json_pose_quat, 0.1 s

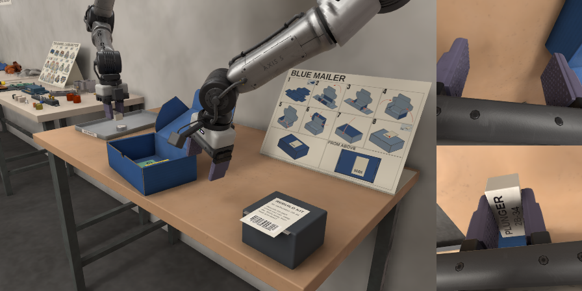R 106 -256 113, 0 0 -100, -100 2 0, 27. L 186 293 119, -4 -31 -95, -12 -94 32, 80. Base. Camera 658 810 409, -66 -67 -34, -71 70 0
{"right": {"position": [0.106, -0.256, 0.113], "rotation": [0.002, 0.701, -0.713, 0.000], "gripper": 0.027}, "left": {"position": [0.186, 0.293, 0.119], "rotation": [0.161, 0.985, -0.065, -0.011], "gripper": 0.080}, "base": [0.000, 0.000, 0.000]}

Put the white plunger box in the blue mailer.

{"right": {"position": [0.119, -0.203, 0.120], "rotation": [-0.001, 0.691, -0.723, 0.000]}}
